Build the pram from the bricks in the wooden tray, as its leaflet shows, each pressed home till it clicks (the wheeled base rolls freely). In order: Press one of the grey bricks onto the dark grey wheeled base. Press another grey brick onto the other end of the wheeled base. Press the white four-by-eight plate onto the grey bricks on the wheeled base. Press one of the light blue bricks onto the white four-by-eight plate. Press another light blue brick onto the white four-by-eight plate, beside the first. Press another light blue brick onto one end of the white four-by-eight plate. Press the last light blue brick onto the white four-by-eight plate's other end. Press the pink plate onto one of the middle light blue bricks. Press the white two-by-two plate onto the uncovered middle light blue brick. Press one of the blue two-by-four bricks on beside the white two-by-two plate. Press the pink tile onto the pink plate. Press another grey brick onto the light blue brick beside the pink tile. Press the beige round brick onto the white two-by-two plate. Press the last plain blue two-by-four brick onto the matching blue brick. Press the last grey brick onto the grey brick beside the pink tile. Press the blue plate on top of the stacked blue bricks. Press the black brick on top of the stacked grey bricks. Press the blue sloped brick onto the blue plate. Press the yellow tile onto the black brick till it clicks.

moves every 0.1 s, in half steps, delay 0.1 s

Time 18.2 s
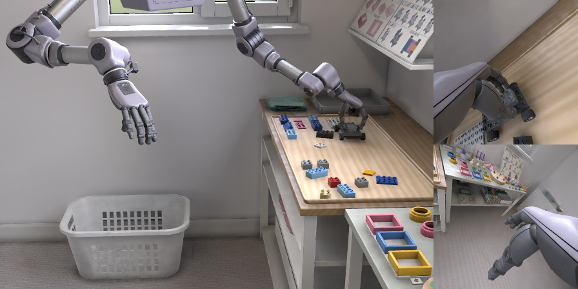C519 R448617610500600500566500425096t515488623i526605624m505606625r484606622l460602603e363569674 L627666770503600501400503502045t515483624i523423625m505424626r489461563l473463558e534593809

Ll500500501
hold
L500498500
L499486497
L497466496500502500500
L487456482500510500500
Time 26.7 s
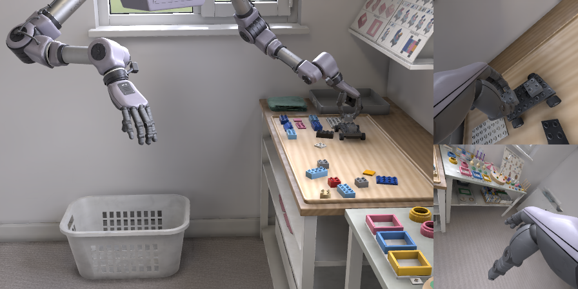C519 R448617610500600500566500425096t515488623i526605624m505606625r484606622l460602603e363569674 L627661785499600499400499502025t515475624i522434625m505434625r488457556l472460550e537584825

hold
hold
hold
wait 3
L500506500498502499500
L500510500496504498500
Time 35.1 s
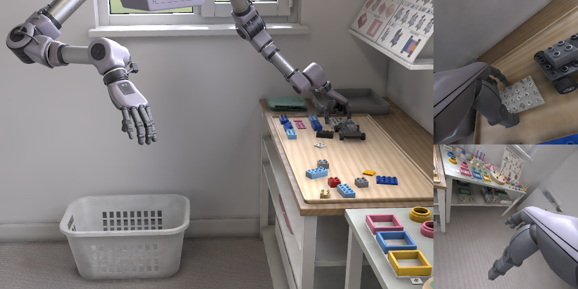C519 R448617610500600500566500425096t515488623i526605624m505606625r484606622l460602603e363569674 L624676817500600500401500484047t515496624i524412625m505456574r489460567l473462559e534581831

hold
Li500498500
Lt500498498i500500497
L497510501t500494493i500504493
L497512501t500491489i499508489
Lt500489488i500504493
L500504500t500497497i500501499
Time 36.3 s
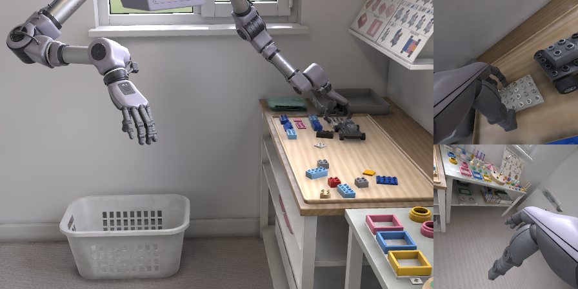C519 R448617610500600500566500425096t515488623i526605624m505606625r484606622l460602603e363569674 L624677817500600500401499484035t515488616i524421617m505456572r489460564l473462558e534582830

Ll500500499
hold
L499494502t500494500i499507499m500500499r500499499
L498484499t500493499i499508498
L502466496t501492499m500500499r500500498l500499499
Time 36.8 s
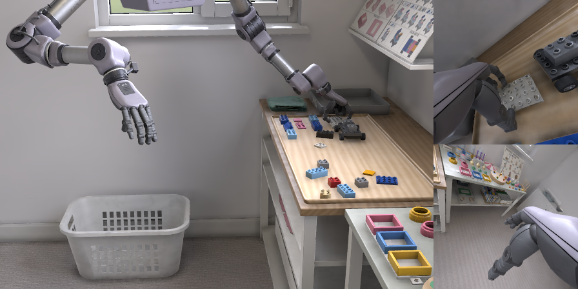C519 R448617610500600500566500425096t515488623i526605624m505606625r484606622l460602603e363569674 L623677817500600500401500484035t515488614i524420614m505456570r489459562l473462556e534582830

L503450490t501493499i500506499m500500499r500500499
L506436471
L506428449t501492499i499508498m500500499
L508436426t501491499i499509498r500500499l500500499
L511452412
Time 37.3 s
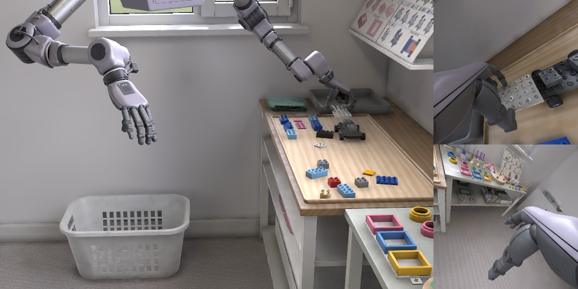C519 R448617610500600500566500425096t515488623i526605624m505606625r484606622l460602603e363569674 L624661809500600500401500484035t515488614i524420614m505456569r489459561l473461555e536573839

L513470399499502502500t501489498i499511497m500500499
L514484397
L513504403t501487498i499512497m500500499r500499499l500500499
L511518412
L506528440t502486497i499514496m500500499
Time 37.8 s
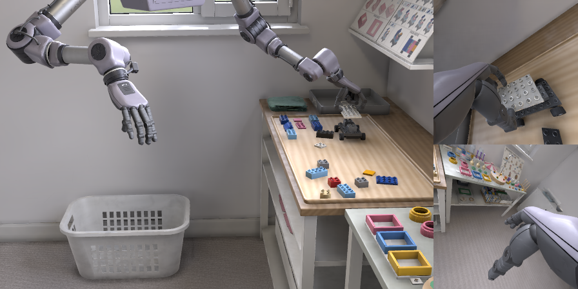C519 R448617610500600500566500425096t515488623i526605624m505606625r484606622l460602603e363569674 L628657783499600500401499485035t515488614i524420614m505456568r488459560l473461554e538583826

L503530468t502485497i499515496m500500498r500500499
L500520491
Lt502483497i499516496r500500499l500499499
Lt502482496i499517495
hold
Lt502481496i499519494m500499499r500499499l500500499
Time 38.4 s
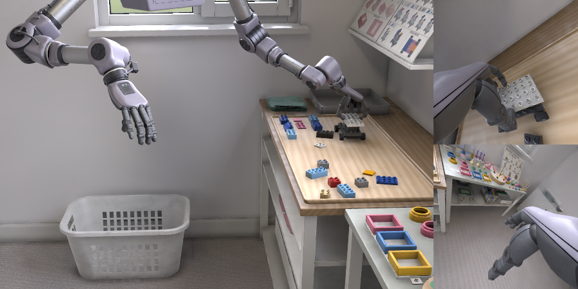C519 R448617610500600500566500425096t515488623i526605624m505606625r484606622l460602603e363569674 L628662777499600500401499485034t515487614i524420614m505456566r488458558l472460553e536590814

hold
L502500501t502479495i498520493m500499498r500499498
hold
L502500501
Lt502478495i498521493m500500499l500499499
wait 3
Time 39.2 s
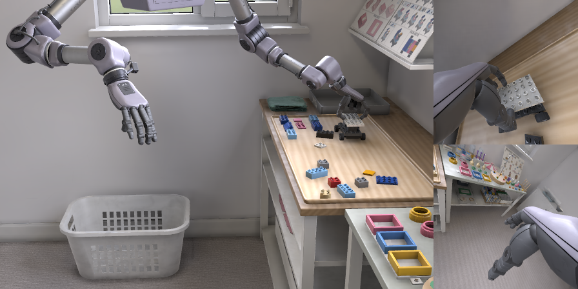C519 R448617610500600500566500425096t515488623i526605624m505606625r484606622l460602603e363569674 L629662777499600500401499485035t514487614i524420614m505455563r488457556l472460551e537590814

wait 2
L494504508496500500500
L491508513493498501500
L492506512495498502500
hold
L500504500t504478495
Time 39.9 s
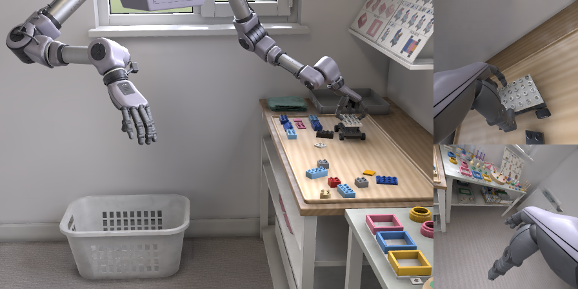C519 R448617610500600500566500425096t515488623i526605624m505606625r484606622l460602603e363569674 L627663779499600496401498484035t514487614i524420614m505455563r488457556l472460551e536589817

L499508502
L500508500
L503506499
L498512499
L493518501
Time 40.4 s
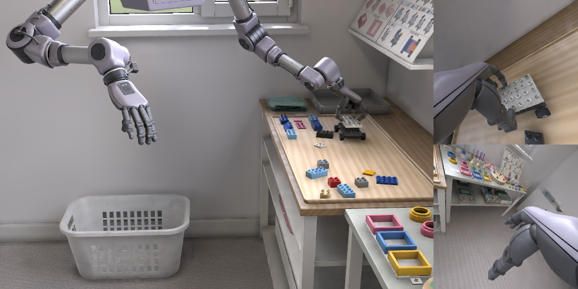C519 R448617610500600500566500425096t515488623i526605624m505606625r484606622l460602603e363569674 L627664779499600496401498484035t515488614i524421614m505455563r488457556l472460551e536589816

L490526502499500502500
L485532503t502477495
L483536503
L479538505500498504500
L479538505
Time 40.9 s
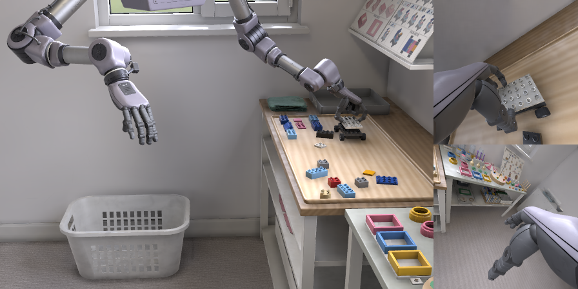C519 R448617610500600500566500425096t515488623i526605624m505606625r484606622l460602603e363569674 L628665778499600495401499485036t515489612i524420613m505455563r488457556l472460551e535590815

L481534506503498504500t501478497i498520495
L490518506504498502500t501479498i498519496
L499502506503498499500t501480498i498518496
L500498504t502481498i499518496
Lt502480497i499519495
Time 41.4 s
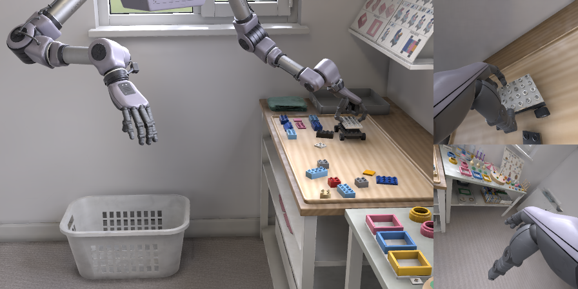C519 R448617610500600500566500425096t515488623i526605624m505606625r484606622l460602603e363569674 L627665779499600495401498484036t515488613i524420613m505455563r488457556l472460551e536590816

L502500501t502479496i498520494
Lt502478495i498521493
Lt502483496i499516495
Lt501494499i500506499
Lt500500501i500500501
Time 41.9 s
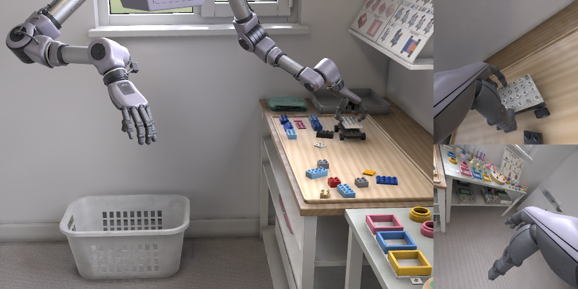C519 R448617610500600500566500425096t515488623i526605624m505606625r484606622l460602603e363569674 L627665779499600495401498484035t514488613i524420614m505455563r488457556l472460551e536590816

Lt500501501i500499501
Lt500501502i500498502
Lt500502503i500497503
hold
Lt500501502
Lt500500501
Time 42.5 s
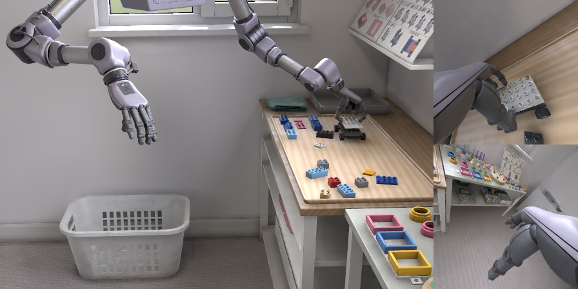C519 R448617610500600500566500425096t515488623i526605624m505606625r484606622l460602603e363569674 L628664779499600496401499484039t514491616i524417617m505455563r488457556l472460551e536590816

L500500500t500500501
L500498500
L500496500
L500494500
L500488500
